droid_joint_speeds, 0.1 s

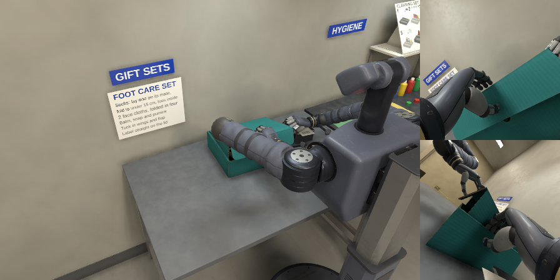R joints 71 37 -117 47 -152 -76 -135, 597 -179 901, 20 78 -60, 4 60 80, 21, tips 15 29 124, 21 65 125, 4 66 126, -12 65 122, -27 67 109. L joints 89 17 -126 121 -6 -99 122, 524 21 976, 70 -5 -71, -71 5 -70, 52, tips 15 -14 124, 21 -80 125, 4 -80 125, -13 -81 122, -27 -82 109. Torso joints 719. Base. Camera -423 731 1809, 74 -33 -58, -43 -90 -3

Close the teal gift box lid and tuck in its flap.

[0.00, -0.01, 0.00, -0.01, 0.00, -0.01, 0.00, 0.94, 0.000, 0.000, 0.000, 0.000, 0.000, 0.000, 0.000, 0.000, 0.000, 0.000, 0.000, 0.000, 0.000, 0.000, 0.000, -0.01, -0.01, 0.01, -0.04, 0.00, 0.03, 0.00, 0.48, 0.000, 0.000, 0.000, 0.000, 0.000, 0.000, 0.000, 0.000, 0.000, 0.000, 0.000, 0.000, 0.000, 0.000, 0.000, 0.000, 0.000, 0.000, 0.00]
